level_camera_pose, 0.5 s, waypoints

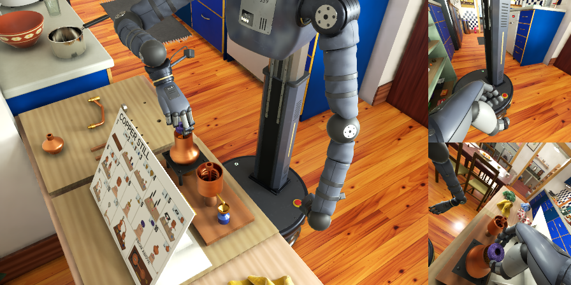R -94 733 825, 3 100 1, 53 -1 -85, 36, tips 15 20 124, 24 71 126, 6 70 125, -10 41 59, -21 40 54. L 404 1174 853, 55 79 29, 48 -1 -88, 37, tips 15 -21 124, 21 -72 126, 4 -73 125, -13 -73 121, -28 -75 109. Base. Camera 1758, 0 70 72, 100 0 0
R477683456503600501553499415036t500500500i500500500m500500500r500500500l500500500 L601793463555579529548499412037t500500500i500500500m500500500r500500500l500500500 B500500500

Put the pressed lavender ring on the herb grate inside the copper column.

R477686456503600501553499415021t500505500i499496499m501498499
